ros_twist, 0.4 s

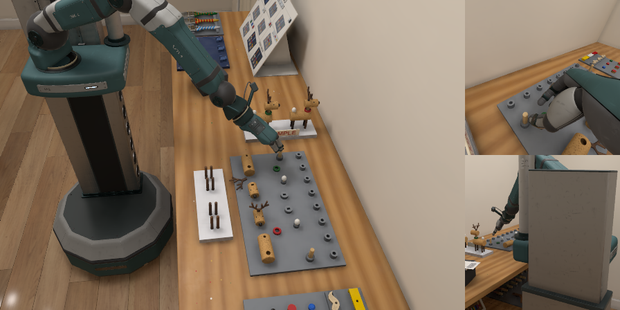R 365 661 907, -25 47 -85, 89 45 -1, 11, tips 15 28 124, 15 65 126, 7 43 74. Base. Camera 1190 408 1707, -70 10 -71, 12 99 2

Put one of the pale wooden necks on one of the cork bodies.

twist: {linear: {x: -0.003, y: 0.003, z: -0.007}, angular: {x: -0.01, y: 0.00, z: 0.02}}
gripper: {position: 0.011}
thumb: {thumb_x: 0.000, thumb_y: 0.000, thumb_z: 0.000}
index: {index_x: 0.000, index_y: 0.000, index_z: 0.000}
middle: {middle_x: 0.000, middle_y: 0.000, middle_z: 0.000}
cmd_vel: {linear: {x: 0.000, y: 0.000}, angular: {z: 0.000}}
